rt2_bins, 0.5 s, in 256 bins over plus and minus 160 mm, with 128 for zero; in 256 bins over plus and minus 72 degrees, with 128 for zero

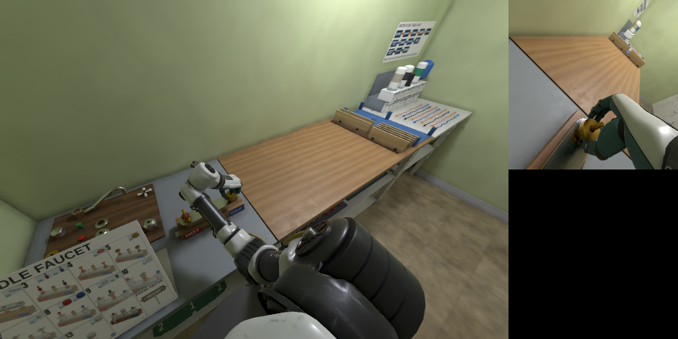R 453 -359 102, 1 -1 -100, -7 -100 1, 37, tips 13 19 125, 23 71 125, 6 71 125, -10 43 56, -22 42 51. Base. Head -48 42. Camera 49 -65 689, 50 -55 -67, -74 -67 0

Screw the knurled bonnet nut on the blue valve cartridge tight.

0 128 128 127 128 128 192 126 128 124 128 128 132 128 128 133 128 128 126 132 128 127 132 128 128 128 128 128
